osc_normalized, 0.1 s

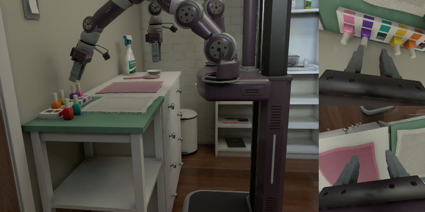R 338 -110 962, 0 0 -100, 0 100 0, 60. L 638 125 917, 43 2 -90, -5 100 0, 38. Base. Camera 106 1227 1086, 16 -95 -25, -99 -16 -4

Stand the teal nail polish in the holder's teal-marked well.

[0.000, 0.000, 0.000, 0.000, 0.000, 0.000, -0.28, -0.078, 0.122, -0.004, -0.014, -0.003, 0.049, 0.20, 0.000, 0.000, 0.000]
